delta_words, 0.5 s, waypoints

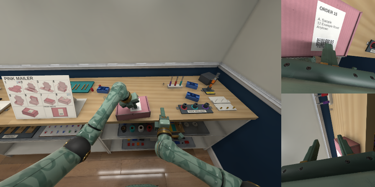R 127 474 332, 10 15 98, 2 99 -15, 50. L -35 499 402, 35 91 23, 92 -38 12, 0. Base. Head -2 43. Camera 592, 0 68 73, 100 0 0

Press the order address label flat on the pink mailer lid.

R right 0 tipaway 0 L left 1 down 12 away 1 tipaway 0 B500500500 E501500
